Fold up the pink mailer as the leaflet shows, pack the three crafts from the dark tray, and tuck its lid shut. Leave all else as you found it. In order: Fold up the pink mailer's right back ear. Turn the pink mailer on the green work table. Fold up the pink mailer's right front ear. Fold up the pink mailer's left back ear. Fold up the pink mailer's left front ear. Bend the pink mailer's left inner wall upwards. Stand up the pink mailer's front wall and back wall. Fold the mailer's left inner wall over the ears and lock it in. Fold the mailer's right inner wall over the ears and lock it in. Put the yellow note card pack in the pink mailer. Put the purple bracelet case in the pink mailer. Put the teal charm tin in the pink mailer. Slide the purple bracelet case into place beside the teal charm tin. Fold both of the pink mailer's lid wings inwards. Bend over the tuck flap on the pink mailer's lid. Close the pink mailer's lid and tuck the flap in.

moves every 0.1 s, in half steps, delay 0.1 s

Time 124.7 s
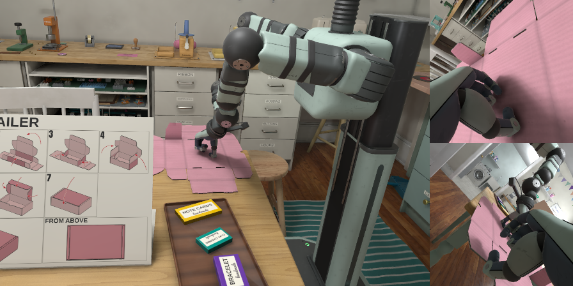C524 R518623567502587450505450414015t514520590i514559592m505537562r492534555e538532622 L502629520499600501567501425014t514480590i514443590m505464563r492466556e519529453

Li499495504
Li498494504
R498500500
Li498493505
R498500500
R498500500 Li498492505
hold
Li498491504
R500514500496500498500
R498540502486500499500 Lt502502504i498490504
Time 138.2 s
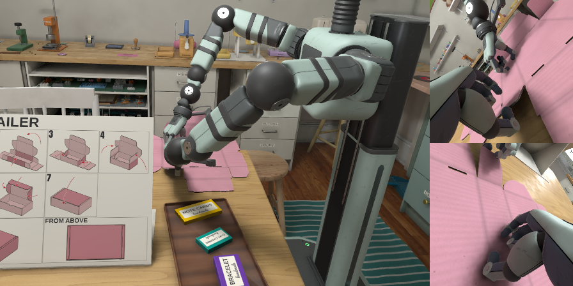C524 R477629525507600494440499420016t513519590i514559591m505537562r492534555e512526584 L480621483491593536522537410014t514480588i514441591m505464563r492466556e531539416

L493460553516502503500
Ri498507503 L493464563516502503500
Rt504501502 L494482569512502501500
L494506571502502500500t501501503
L494526569492500497500t500504503
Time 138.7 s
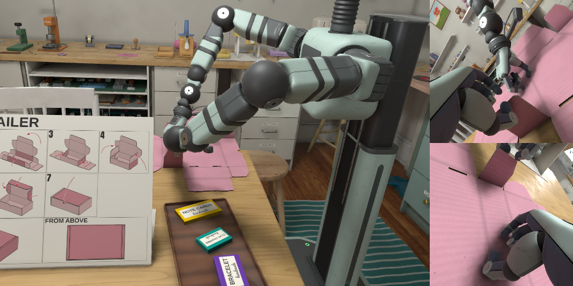C524 R477629525507599493440499420016t514520590i514560591m505537562r492534555e512526584 L478613497490588546520547414008t516473588i514441591m505464563r492466556e529540419

L493540557480500496500t500505502
L496552541471500494500t499505502
Ri498505503 L496558526465500493500t499505501
L499550512469500493500t499504501
Rt503500502 L498526504482500496500t499503501
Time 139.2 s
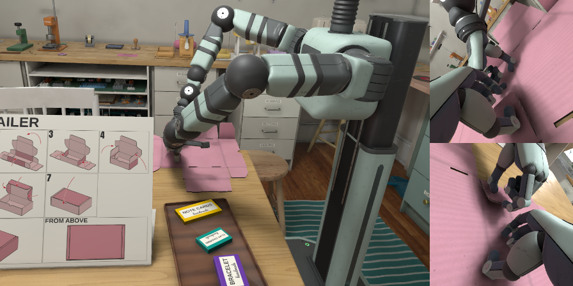C524 R477629525507599493440499420016t514520590i514560591m505537562r492534555e512526584 L477625508494597525522526406014t515479591i514441591m505464563r492466556e522540435

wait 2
Rt503500501 Lt499503502
hold
Ri499504503 Lt498503502
Lt498503502
L501498494506500501500
L501472486520500504500t498504502
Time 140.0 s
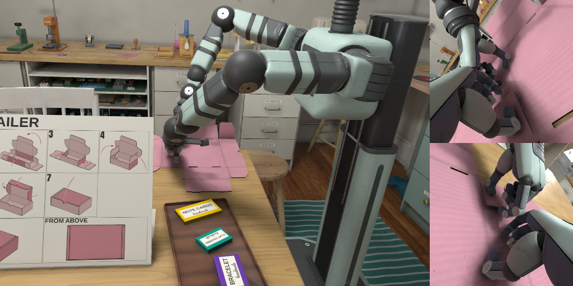C524 R477629525507599493440499420016t514520590i514560591m505537562r492534555e512526584 L477626508496598520522520405015t515480590i514441591m505464563r492466556e521539439

L502446472533500507500t499503502e526508425
Ri498504504 L506434451535500507500e531504415
R508514501 L516444436527500506500t500499500
R508494503 L538464430508500501500t501498498
R522482504t501501501 L560482434496500498500
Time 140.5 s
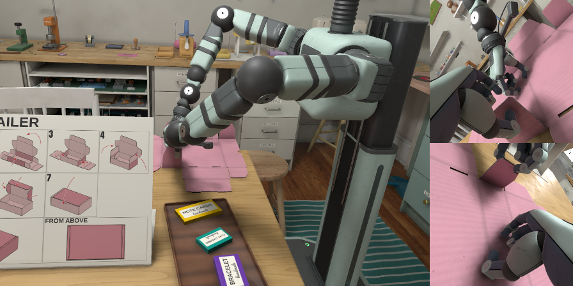C524 R477629525508599493440499420016t516520590i514559592m505537562r492534555e512526584 L479614498490590541521543412017t513482592i514441591m505464563r492466556e527538423

R557482507500498500500t499500500 L582500451492500499500t501498499
R587488510500496500500t497500499i500498498 L595514466490500499500
R602494513500496500500i501496497 L602524477488500497500
R599498511500496500500 L601528487490502497500
R597500512 L600530491490502497500e518504478
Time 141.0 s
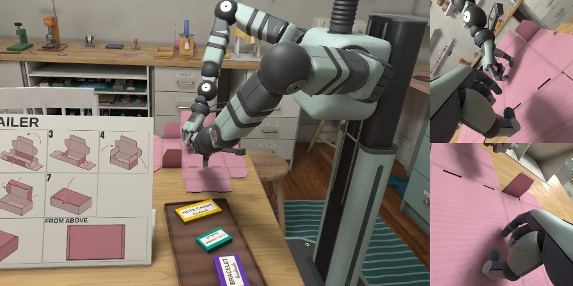C524 R495626528508599494442500419016t514520590i514560593m505537562r492534555e515520589 L502616487492594534522534409015t514480591i514441591m505464563r492466556e536529411

R597500510500496500500i500499499 L598532493490500497500
R599500511500496500500 L598532495490500497500
R585504509e507522530 L586528498492500499500
R547514506 L548516500
R514524503 L514506501498500498500
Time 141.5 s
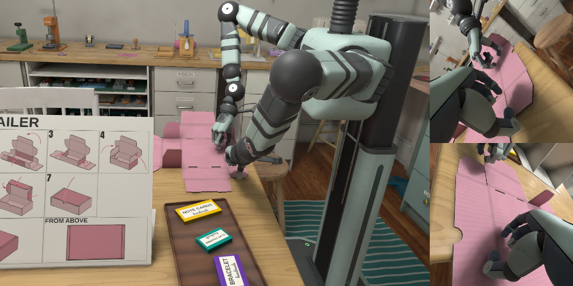C524 R519627530508599494444500417015t514520590i514559591m505537562r492534555e518522596 L526624486494596526522527406015t514480591i514441591m505464563r492466556e540531406

R500528500
R500522500
hold
R500518502t501499502 L500500500
Ri500501502
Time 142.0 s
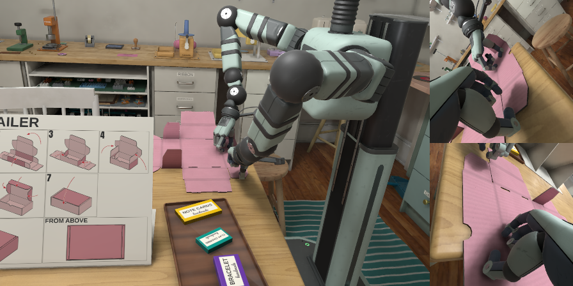C524 R519630530508599494443499418015t514520589i514559590m505537562r492534555e517526597 L527624486494597525522526406015t514480591i514441591m505464563r492466556e540532406

Rt500501501i500499501m500500499r500500499
Rt500504500i500496500m500500497r500500497 L498506498496502500500
Rt501506500i501495499 L496524496488502499500
Rm500500497 L494532501484504497500
R502516504t500503502i500497501m500500497r500500498 L495522508
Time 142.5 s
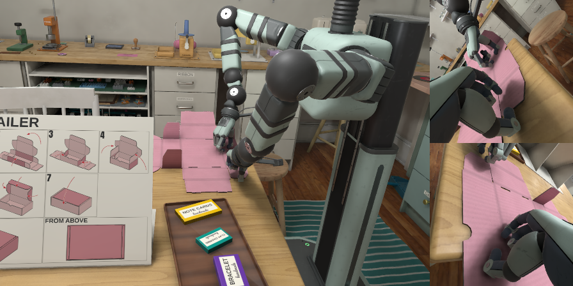C524 R519630530508599494444500417012t514523587i515556589m506537560r492534553e517527596 L526628485495598520521521405015t514480591i514441591m505464563r492466556e538532408

Rt500501502i499500502r500500498 L495508516496500498500
Rt500500503i499501502m500500497r500500498 L498504520
Rt500499502r500501498 L498500522506500501500
Rt500498502i499503502m500500499 L498492520522500504500
Rt500497502m500500502r500500501 L499480516533500505500t501496500
